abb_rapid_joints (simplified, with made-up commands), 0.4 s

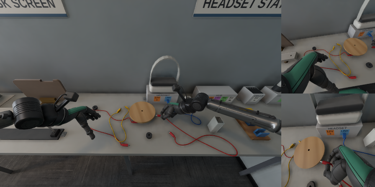R joints 64 59 -78 108 72 -45 77, 479 -107 53, -23 67 -71, 90 -14 -42, 1, tips 17 34 106, 18 57 108, 7 44 68, -10 42 60, -22 40 54. L joints 79 89 -88 139 64 -49 80, 383 194 126, -12 -49 -87, -96 -18 23, 96, tips 15 12 123, 21 -106 124, 4 -106 125, -13 -107 122, -28 -104 102. Torso joints 261. Base. Head 0 35. Camera 134 0 523, 75 0 -66, 0 -100 0
T_ROB_R: MoveAbsJ [64.0,59.1,-77.9,107.9,71.9,-45.2,77.2], v10, fine, tool0;
T_ROB_R: g_MoveTo 0.8;
T_ROB_R: Set_thumb [17.4,34.5,105.9];
T_ROB_R: Set_index [18.5,56.6,108.0];
T_ROB_R: Set_middle [6.7,44.0,67.7];
T_ROB_R: Set_ring [-9.9,41.7,60.3];
T_ROB_R: Set_little [-21.7,40.1,54.5];
T_ROB_L: MoveAbsJ [79.2,89.1,-87.8,138.6,63.7,-49.4,79.8], v10, fine, tool0;
T_ROB_L: g_MoveTo 96.0;
T_ROB_L: Set_thumb [15.1,12.0,123.1];
T_ROB_L: Set_index [21.1,-105.7,124.2];
T_ROB_L: Set_middle [4.0,-106.2,125.3];
T_ROB_L: Set_ring [-12.5,-106.9,121.5];
T_ROB_L: Set_little [-28.1,-104.4,102.2];
Set_torso [261.5];
Set_base [0.0,0.0,0.0];
Set_head [0.1,35.1];

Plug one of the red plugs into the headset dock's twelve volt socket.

T_ROB_R: MoveAbsJ [65.8,57.4,-78.3,108.1,67.2,-50.1,99.1], v40, fine, tool0;
T_ROB_R: g_MoveTo 0.0;
T_ROB_R: Set_thumb [18.0,36.4,105.1];
T_ROB_R: Set_index [19.4,53.6,106.1];
T_ROB_R: Set_middle [6.7,44.1,67.5];
T_ROB_R: Set_ring [-10.0,41.9,59.8];
T_ROB_R: Set_little [-21.5,40.3,54.1];
T_ROB_L: MoveAbsJ [79.4,89.3,-87.6,138.8,64.1,-49.6,79.7], v10, fine, tool0;
Set_torso [259.7];
Set_base [0.1,0.0,0.0];
